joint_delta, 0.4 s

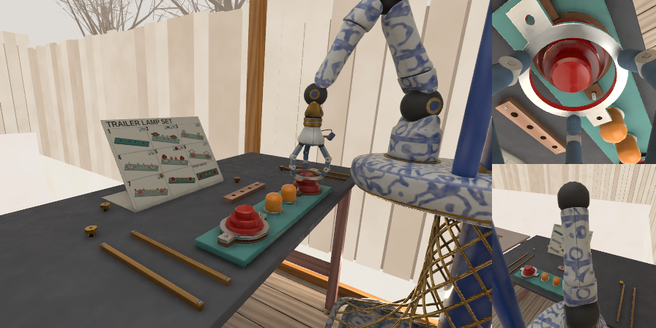R joints -39 22 -14 134 13 24 -105, 353 147 95, 1 1 -100, -49 87 0, 93, tips 0 -54 146, 48 27 146, -48 28 146. Torso joints 584. Base. Camera 55 1001 319, 53 -82 -23, -83 -55 3

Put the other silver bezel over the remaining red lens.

R511510506499504491491485t500521497i472484495m529483495 B500500500
